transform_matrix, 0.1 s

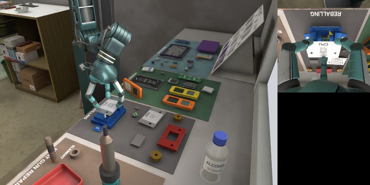R 347 122 82, 2 3 -100, -57 82 2, 70, tips 0 -42 152, 37 21 152, -40 23 153. Base. Camera 982 251 518, -85 -2 -53, -2 100 0
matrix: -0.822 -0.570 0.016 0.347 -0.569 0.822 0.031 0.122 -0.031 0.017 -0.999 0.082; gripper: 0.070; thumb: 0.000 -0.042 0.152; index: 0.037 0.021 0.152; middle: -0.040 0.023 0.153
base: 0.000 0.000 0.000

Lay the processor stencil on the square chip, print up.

matrix: -0.822 -0.569 0.015 0.334 -0.568 0.822 0.028 0.110 -0.028 0.014 -1.000 0.077; gripper: 0.055; thumb: 0.000 -0.039 0.152; index: 0.032 0.019 0.152; middle: -0.032 0.018 0.152
